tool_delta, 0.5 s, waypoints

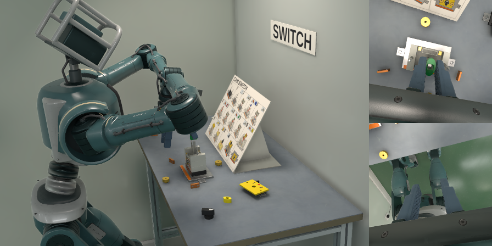R -98 563 1355, -16 99 -5, 25 -1 -97, 33. L -10 632 1568, 33 94 8, 26 0 -97, 15. Base. Camera 1586, -2 35 94, 100 7 0

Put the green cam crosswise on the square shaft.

R500500500 L495500515500500500485 B500500500
